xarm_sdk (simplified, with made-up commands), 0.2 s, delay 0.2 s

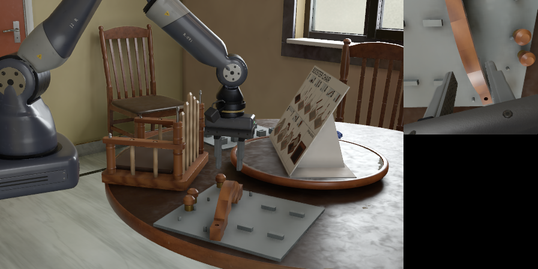R 489 -219 139, 0 0 -100, -75 66 0, 40. Base. Camera -83 -1221 535, 43 86 -27, 90 -44 1
arm.set_servo_cartesian([489.2, -218.6, 139.4, -180.0, -0.3, -131.2])
arm.set_gripper_position(308)
base.move(0.0, 0.0, 0.0)

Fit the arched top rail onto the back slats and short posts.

arm.set_servo_cartesian([489.0, -218.8, 130.8, -179.9, -0.3, -131.2])
